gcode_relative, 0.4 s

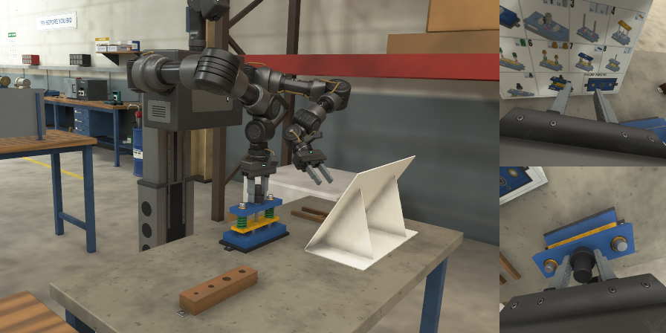R 430 -114 139, 0 0 -100, -18 -98 0, 42. L 542 107 177, 78 -25 -58, -31 -95 0, 42. Camera 1187 -1156 506, -59 78 -21, 79 61 4

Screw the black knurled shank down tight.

T1 G91 G1 X0.0 Y0.0 Z0.0 A0.0 B0.0 C-8.9 S32.5
